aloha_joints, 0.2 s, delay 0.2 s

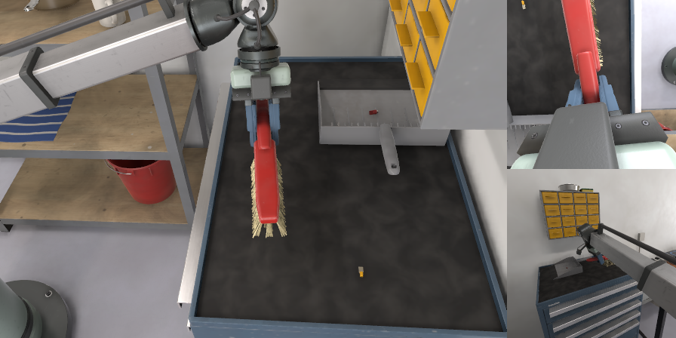R joints -53 105 234 256 -26 -104 86, 697 706 102, 33 -26 -91, -63 -77 -1, 26. Camera 1136 344 644, -54 41 -74, 65 76 -6
[-0.925, 1.836, 0.234, 0.256, -0.451, -1.822, 1.496, 0.28]

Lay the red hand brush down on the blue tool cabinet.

[-0.916, 1.785, 0.227, 0.249, -0.454, -1.809, 1.600, 0.00]
